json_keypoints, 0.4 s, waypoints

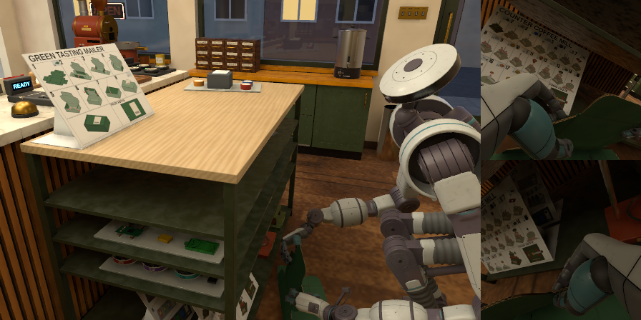R 620 -77 163, -16 87 -47, 95 -1 -32, 1, tips 18 42 153, 27 57 151, 7 71 156. L 542 138 168, 31 -81 -49, -95 -28 -14, 38, tips 22 -29 153, 30 -87 154, 6 -87 154. Base. Camera 469 1294 1240, 26 -88 -39, -96 -29 1
{"right": {"points": [639.1, -181.3, 219.5, 610.3, -77.2, 166.0, 630.6, -77.4, 159.1], "thumb": [17.7, 42.2, 153.5], "index": [27.4, 56.6, 151.2], "middle": [7.3, 71.4, 156.1]}, "left": {"points": [504.4, 235.4, 227.0, 514.5, 129.7, 164.2, 569.2, 145.8, 172.2], "thumb": [21.5, -29.1, 153.0], "index": [29.6, -87.1, 154.4], "middle": [5.8, -87.2, 154.3]}, "base": [0.0, 0.0, 0.000]}

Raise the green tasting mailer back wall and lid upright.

{"right": {"points": [638.5, -182.2, 215.9, 609.8, -78.3, 162.3, 628.6, -78.4, 155.6], "thumb": [27.5, 73.2, 141.5], "index": [28.4, 47.9, 146.9], "middle": [7.0, 55.6, 149.1]}, "left": {"points": [509.0, 224.7, 224.2, 518.9, 119.0, 161.2, 573.9, 135.3, 169.1], "thumb": [21.3, -29.3, 152.9], "index": [29.6, -87.5, 154.4], "middle": [5.5, -87.2, 154.3]}, "base": [-0.1, 0.0, 0.000]}
